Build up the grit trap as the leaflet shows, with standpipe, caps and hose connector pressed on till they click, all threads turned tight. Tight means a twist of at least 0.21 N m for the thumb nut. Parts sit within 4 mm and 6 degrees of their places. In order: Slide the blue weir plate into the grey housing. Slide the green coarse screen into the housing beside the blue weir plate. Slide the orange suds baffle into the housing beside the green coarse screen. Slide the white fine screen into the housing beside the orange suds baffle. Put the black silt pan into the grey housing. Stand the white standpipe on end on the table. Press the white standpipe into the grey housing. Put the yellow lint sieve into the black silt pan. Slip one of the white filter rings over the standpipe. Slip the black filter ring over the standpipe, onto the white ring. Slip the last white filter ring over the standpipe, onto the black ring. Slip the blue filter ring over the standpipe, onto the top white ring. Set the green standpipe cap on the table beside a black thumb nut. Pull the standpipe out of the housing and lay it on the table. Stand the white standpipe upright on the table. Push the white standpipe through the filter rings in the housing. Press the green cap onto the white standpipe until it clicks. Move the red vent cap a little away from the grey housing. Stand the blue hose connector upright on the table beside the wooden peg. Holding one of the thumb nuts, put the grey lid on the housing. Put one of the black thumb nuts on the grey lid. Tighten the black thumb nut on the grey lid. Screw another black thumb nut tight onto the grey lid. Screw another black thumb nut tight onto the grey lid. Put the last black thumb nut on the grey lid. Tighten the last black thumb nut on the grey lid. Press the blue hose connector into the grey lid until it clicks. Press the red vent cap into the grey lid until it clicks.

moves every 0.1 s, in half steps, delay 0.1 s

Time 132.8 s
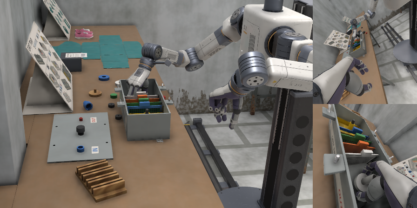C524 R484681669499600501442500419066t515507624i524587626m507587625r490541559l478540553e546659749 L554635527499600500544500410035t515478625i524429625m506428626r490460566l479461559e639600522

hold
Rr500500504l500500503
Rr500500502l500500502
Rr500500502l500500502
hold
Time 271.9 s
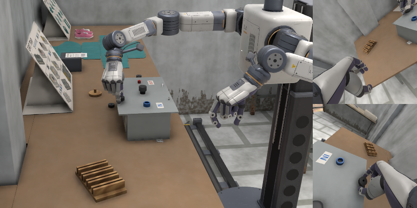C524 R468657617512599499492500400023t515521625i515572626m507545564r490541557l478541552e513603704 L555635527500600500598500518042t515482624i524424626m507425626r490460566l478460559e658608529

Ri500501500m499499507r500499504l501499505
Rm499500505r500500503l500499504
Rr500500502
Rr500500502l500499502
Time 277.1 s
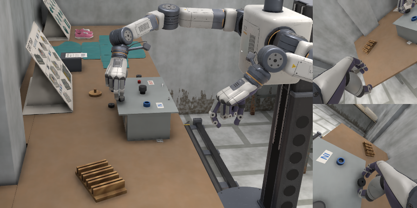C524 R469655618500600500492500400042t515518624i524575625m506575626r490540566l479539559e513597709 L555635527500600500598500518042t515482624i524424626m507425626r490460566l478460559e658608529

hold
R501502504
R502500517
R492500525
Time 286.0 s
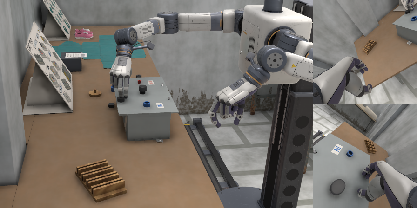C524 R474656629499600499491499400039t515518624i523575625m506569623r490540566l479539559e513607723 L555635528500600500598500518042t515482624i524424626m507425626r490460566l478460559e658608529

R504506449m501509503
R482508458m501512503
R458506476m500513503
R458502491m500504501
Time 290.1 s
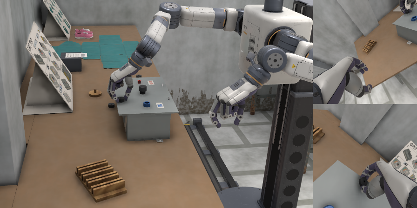C524 R469657617500600500401500486017t509530623i524561625m507563625r490543556l478542551e514595701 L555635527500600500598500518042t515482624i524424626m507425626r490460566l478460559e658608529

R500500500500550500500t516531487
R500500500500536500500
R500498500500526500500t518531487e506516476
R500500500500492500500e498500507
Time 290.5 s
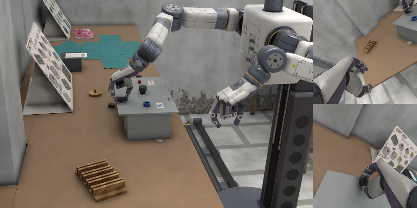C524 R469657617500600500402500521017t508530623i524561625m507563625r490543556l478542551e516595692 L555635527500600500598500518042t515482624i524424626m507425626r490460566l478460559e658608529

Rt520531486m498484492e496490514
hold
Ri496486495
hold
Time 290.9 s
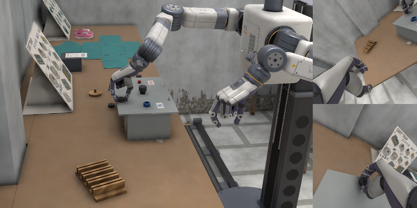C524 R469657618500600500401500517017t511530623i525562625m506562625r490543556l478542551e516594693 L555635527500600500598500518042t515482624i524424626m507425626r490460566l478460559e658607529

hold
Rt512520494i498491497m500491497
Rt502503499i500498499m500498499
Rt500498500i501501500m500502500
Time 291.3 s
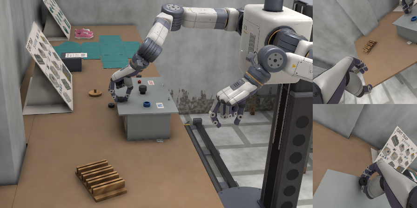C524 R469657618500600500401500517018t511529624i523563625m506563625r490543556l478542551e516594693 L555635527500600500598500518042t515482624i524424626m507425626r490460566l478460559e658607529

Rt500497500i501504500m500504500
Rt502493500i500508500m500508500r500499501l500499501
Rt504489500i500513500m500512500r500499502l501498503
Rt504491500i500509500m500509500r500498506l500498505
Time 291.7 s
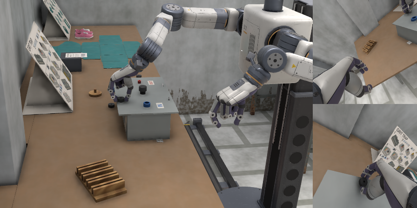C524 R469657617500600500401500517027t511525624i524567625m506567625r490543556l478541551e516594693 L555635527500600500598500518042t515482624i524424626m507425626r490460566l478460559e658607529

Rt503496500i500504500r500499504
Rr500497504
Rr500498503l501500502
Rt500501501r500499503
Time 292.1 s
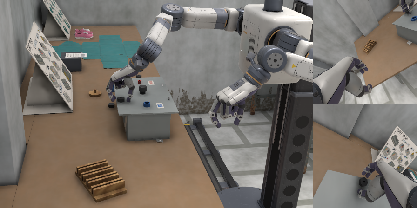C524 R469657617500600500402500517043t515517624i524575625m506576625r490540562l478539556e516594693 L555635527500600500598500518042t515482624i524424626m507425626r490460566l478460559e658607529

Rr500500502l501500502
Rr500500502l500500502
R500498500r500500502
Rr500501501
Rr500501501l500500501
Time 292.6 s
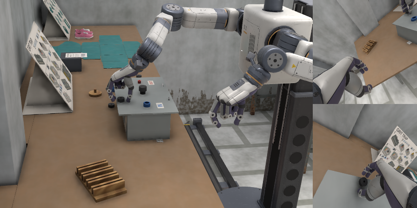C524 R469657617500600500402500517042t515518625i524575625m506576625r490539566l479539559e516594693 L555635527500600500598500518042t515482624i524424626m507425626r490460566l478460559e658607529

hold
hold
R501484510500498500500t500499500i500501500m500501500
R502470527500494500500
R504470560500488500500
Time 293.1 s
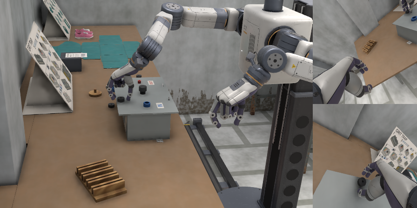C524 R469655619500600500401500516043t515518625i524576625m506576625r490540566l478539560e516594694 L555635527500600500598500518042t515482624i524424626m507425626r490460566l478460559e658607529

R506480587500480500500e488474605
R507486603500476500500e494478621
R506488605499476498500e503482626
R508486604500478497500
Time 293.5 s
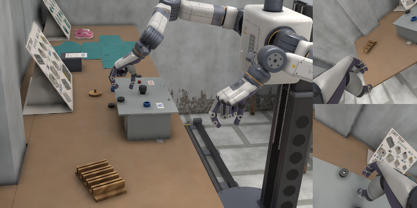C524 R470650640499600500400499499044t515518625i524576625m506577625r490540566l478539560e514588721 L555635527500600500598500518042t515482624i524424626m507425626r490460566l478460559e658608529

R508484601502478499500
R509486603500476500500
R509488603500476500500e538500615
R508490607502476499500e548498614
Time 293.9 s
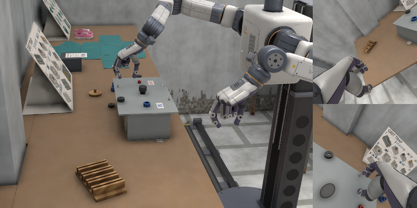C524 R472647662499600500402499482044t515518625i524576625m506577625r490540566l478539560e520587747 L555635527500600500598500518042t515482624i524424626m507425626r490460566l478460559e658608529

R506494605500476497500e555502606
R507502603499478498500e559512599
R507508603500478500500e564516593
R507514603500478500500
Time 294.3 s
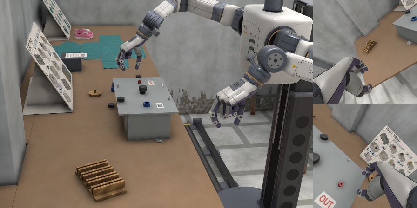C524 R473647682500600500405499467044t515518625i524576625m506577625r490540566l478539560e529588764 L555635527500600500598500518042t515482624i524424626m507425626r490460566l478460559e658608529

R508520601502478499500
R508526601502476499500
R507532600500476500500
R505538598500478500500
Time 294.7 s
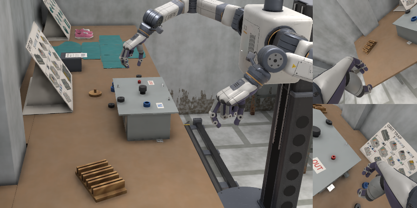C524 R475651704500600500413500451044t515518625i524576625m506577625r490540566l478539560e544593780 L555635527500600500598500518042t515482624i524424626m507425626r490460566l478460559e659607529

R507542597500478500500
R507544594500478500500
R507544594500480500500
R506544595502480499500
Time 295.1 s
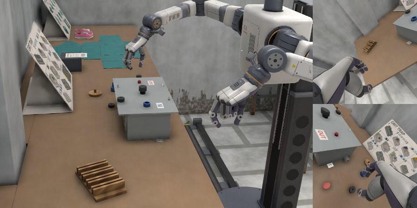C524 R477661725500600500421500438044t515518625i524576625m506577625r490540566l478539560e558598790 L555635527500600500598500518042t515482624i524424626m507425626r490460566l478460559e659607529

R506544593502478499500
R506544593500478500500
R507546594500478500500
R508544588501478502500
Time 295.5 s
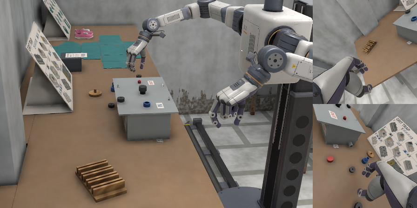C524 R478671748500600500433500425044t515518625i524576625m506577625r490540566l478539560e566602794 L555635527500600500598500518042t515482624i524424626m507425626r490460566l478460559e659607529

R505540580501482502500
R503534556500488500500
R502530530500492500500
R501520510
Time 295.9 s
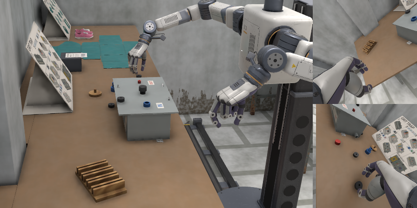C524 R479679760500600499441499419044t515518625i524576625m506577625r490540566l478539560e566604794 L555635527500600500598500518042t515482624i524424626m507425626r490460566l478460559e659607529

hold
hold
hold
hold
R501512502t500506500i500496500m500495500
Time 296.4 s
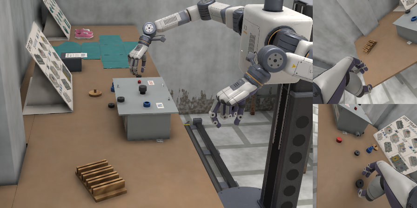C524 R479680760500600500441500419044t515518625i524576625m506577625r490540566l478539560e566604794 L555635527500600500598500518042t515482624i524424626m507425626r490460566l478460559e658607529

R504522502502498499500e492498499
R501526502i500496500m500495500e488498495
R497522500t500505500i500496500m500495500
R502516499t500504500i500496500m500495500
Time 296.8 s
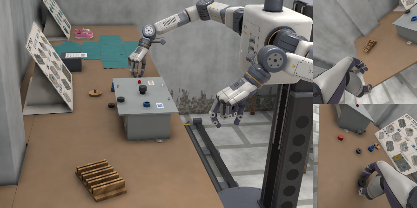C524 R479685761500600500442501418032t515524625i524571625m506571625r490540566l478539560e564604793 L555635527500600500598500518042t515482624i524424626m507425626r490460566l478460559e658608529

Rt500505500i500496500m500495500
Rt500505500i500496500m500495500
Rt500505500i500496500m500495500
Rt500500499i500496501m501500500
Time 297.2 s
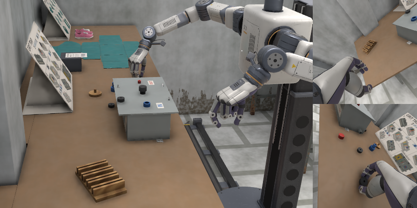C524 R480686761500600500442501418023t515528625i524567625m506566626r490540566l478539560e564604793 L555635527500600500598500518042t515482624i524424626m507425626r490460566l478460559e658608529

Rt500500499i500496500
Rt500503499i499500500m500498499
Rt501510498i499499499m499495498r500500499l501500499
Rt501515497i499496499m499493498r500500497l501500497
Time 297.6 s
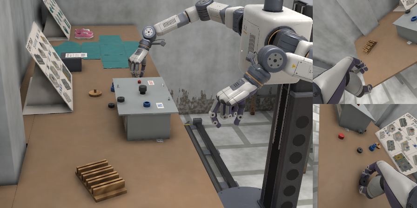C524 R480686761500600500442500418023t515528624i524565626m506566625r490540566l478539560e564604793 L555635527500600500598500518042t515482624i524424626m507425626r490460566l478460559e658608529

Rt501513497i499495498
Ri499494498r500500497l501500497
Rt500511497m500493497r500500497l501500497
R500498500t500512497
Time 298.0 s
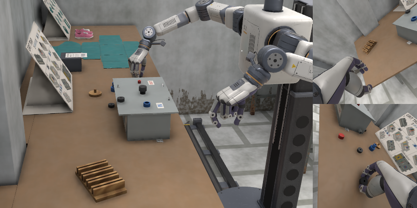C524 R480686761500600500442501418020t516530624i524565625m506565625r491540562l479539556e564604793 L555635527500600500598500518042t515482624i524424626m507425626r490460566l478460559e658608529

R502482493r500500497l500500498
R506464479500498500500r500500497l500500498
R515454447500496500500l500500498
R523454419500494500500r499501498l500501498
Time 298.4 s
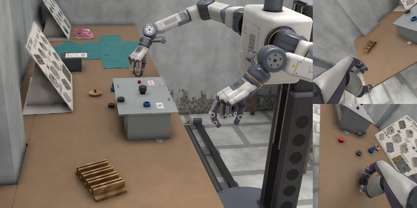C524 R480681758500600500443501418020t515530624i523565625m506565625r491540559l479539553e565603794 L555635527500600500598500518042t515482624i524424626m507425626r490460566l478460559e658608529

R528452407500494500500t500513497i499494499m500493498r499501498
R528454407500492500500t500514496
R528454407500492500500m500492498r500501499l500501499
R527454406499492498500t500515496i499493498m500491497
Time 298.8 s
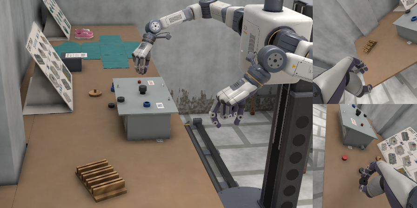C524 R487670735500600501448501415020t515530624i523565625m506565626r490541557l479541552e567602794 L555635527500600500598500518042t515482624i524424626m507425626r490460566l478460559e658608529

R528452404499492498500t500515495r500502499l500501499e479486491 Le499500498
R530454406500494500500
R527454406500494500500t501515495
R527456406499492498500
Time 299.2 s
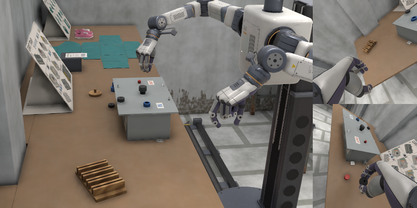C524 R493659715500600501452501412019t514530624i524564625m506565626r490542556l478542551e562599792 L555635527500600500598500518042t515482624i524424626m507425626r490460566l478460559e658608529

R528456407499492498500
R530458406500492500500
R530466403500492500500e445472463
R529472399500492500500e437472454
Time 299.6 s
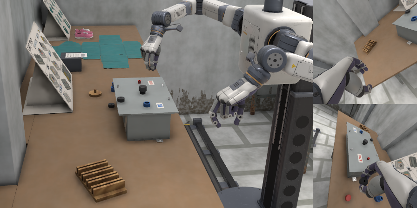C524 R499651697500600501457501410019t514530624i524564625m506565626r490542556l478542551e554596788 L555635527500600500598500518042t515482624i524424626m507425626r490460566l478460559e658608529

R529482399500492500500e436478450
R532492399499492498500e435480443
R529496401497494500500
R527500408498494501500
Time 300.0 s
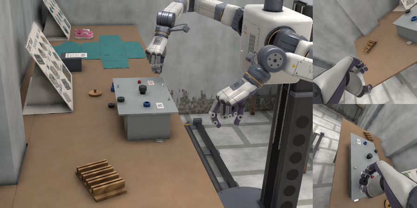C524 R505648675501600501462501407019t514530624i524564625m506565626r490542556l478542551e540591777 L555635527500600500598500518042t515482624i524424626m507425626r490460566l478460559e659607529

R521504432500494500500
R513508460
R506506482
hold
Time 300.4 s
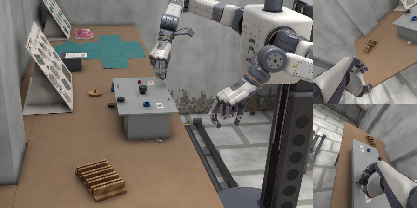C524 R509649662501600501465501406019t514530624i524564625m506565626r490542556l478542551e530589765 L555635527500600500598500518042t515482624i524424626m507425626r490460566l478460559e658607529

hold
hold
hold
R500502503497500503500
R501506504492500507500
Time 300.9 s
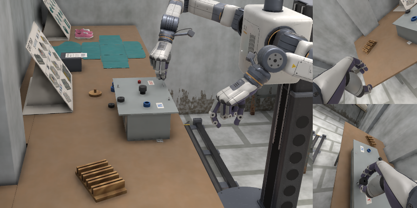C524 R509649662500600501465501406019t514530624i524564625m506565626r490542556l478542551e530589765 L555635527500600500598500518042t515482624i524424626m507425626r490460566l478460559e659607529

R503510503492498507500
R501510502
R500510500
R500510500
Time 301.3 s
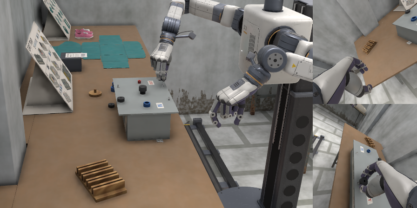C524 R509651663497600497466496406019t514530624i524564625m506565626r490542556l478542551e532591768 L555635527500600500598500518042t515482624i524424626m507425626r490460566l478460559e659607529

R500510500
R500510500
R500510500
R500510500t501514496i499492498m500490496e499498498
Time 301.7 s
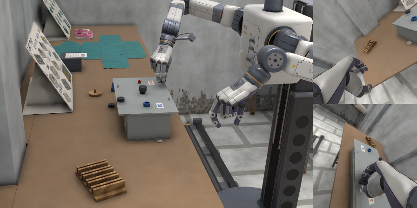C524 R509653662497600497466496406019t514530624i524564625m506565626r490542556l478542551e531592767 L555635527500600500598500518042t515482624i524424626m507425626r490460566l478460559e659607529

R500510500e499500498
R500510500e499502498
R500512500
R500510500
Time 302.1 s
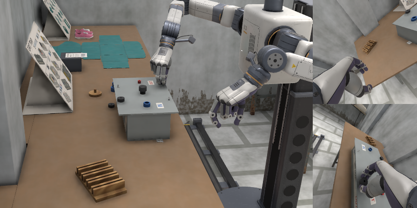C524 R509655663497600497466496406019t514530624i524564625m506565625r490542556l478542551e531593767 L555635527500600500598500518042t515482624i524424626m507425626r490460566l478460559e659607529

R500508500
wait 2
Rt501507498i499496499m500495498
R498500501t500499500i500499500m500499500
R497500500503502497500t500498500i500502500m500502500
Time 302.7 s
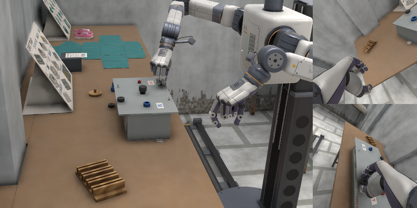C524 R509656662497600497466496406020t514529624i524564625m506565625r490542556l478542551e531593767 L555635527500600500598500518042t515482624i524424626m507425626r490460566l478460559e659607529

R497500500506502495500t500496500i500504500m500504500
R499500498505500496500t500490500i500511500m500511500r500499502l500499501
R500502500t500490500i500512500m500510500r500497503l500498505
R502502506t501493500i500507500m500506500r500498506l501498505
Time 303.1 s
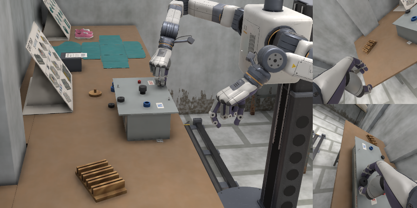C524 R509656662500600499465499406035t514522624i524572626m506573626r490542557l478541551e530592766 L555635527500600500598500518042t515482624i524424626m507425626r490460566l478460559e659607529

R507500518i500501500r500499504l501498504
R498500525r500500503l501500504
R480500525r500500502
R473500526502500499500r500500502l500500503
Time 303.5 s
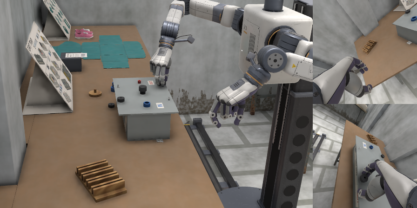C524 R508656666499600499466499406045t515518624i525580626m506576626r490540563l479539558e533593769 L555635527500600500598500518042t515482624i524424626m507425626r490460566l478460559e659607529

R479500534t500501500i499495499r500500502
R496500538i498492499r500500502
R517502535i498490499r500500502
R534500521i499490499
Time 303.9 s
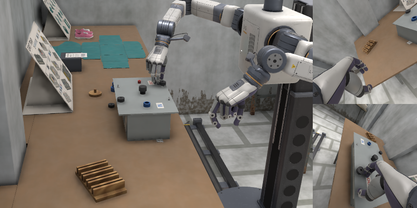C524 R505656672500600500465500406044t515518624i523579625m506576626r490540565l479539560e536594773 L555635527500600500598500518042t515482624i524424626m507425626r490460566l478460559e659607529

R543500500
R545500485
R544502481i502503501
R542502472i502503501
